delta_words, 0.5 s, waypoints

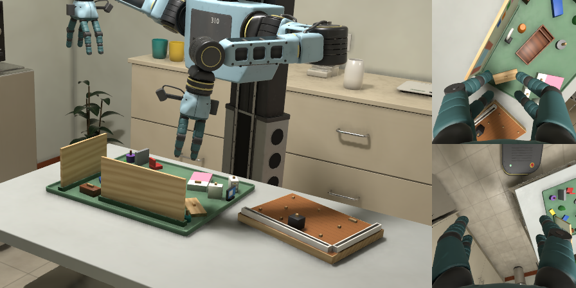R -374 282 1750, 0 100 0, 63 0 -78, 112, tips 19 -66 131, 19 66 131, -19 66 131, -19 -66 131. L -41 421 1262, -15 99 -1, -3 1 100, 37, tips 19 27 131, 19 -26 130, -19 -26 131, -19 26 131. Base. Camera 577, 2 31 95, 100 -6 0

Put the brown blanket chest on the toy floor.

R away 1 tipaway 0 L left 209 down 6 away 62 tipaway 3 cw 34 tipleft 8 close 1t500500500i500500500m500500500r500500500 B500500500
